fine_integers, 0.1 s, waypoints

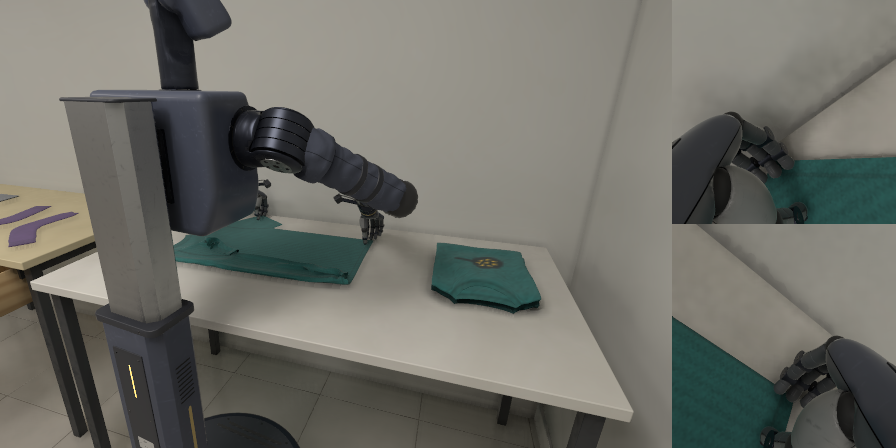R 660 -207 21, 1 0 -100, 99 10 1, 32, tips 15 23 124, 21 70 125, 4 71 125, -12 71 122, -28 73 109. L 720 297 20, 2 0 -100, -99 -11 -2, 32, tips 15 -23 124, 21 -71 126, 4 -71 125, -13 -71 121, -28 -73 109. Base. Camera -563 -610 539, 86 37 -34, 40 -92 1
66047,-20713,2079,20958,23273,176,3223,1520,2303,12445,2060,6988,12537,404,7064,12550,-1241,7059,12164,-2787,7320,10949,72004,29745,1994,-23264,20892,-160,3210,1515,-2348,12415,2082,-7064,12550,394,-7053,12533,-1270,-7088,12147,-2783,-7256,10950,0,0,0

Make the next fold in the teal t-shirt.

66063,-20712,1660,20992,23266,166,3266,1508,2317,12443,2069,7165,12543,402,7059,12553,-1244,7054,12167,-2766,7412,10947,72021,29746,1573,-23268,20888,-155,3158,1475,-2280,12413,2080,-6997,12614,391,-6976,12532,-1273,-7083,12150,-2768,-7326,10948,22,0,-3
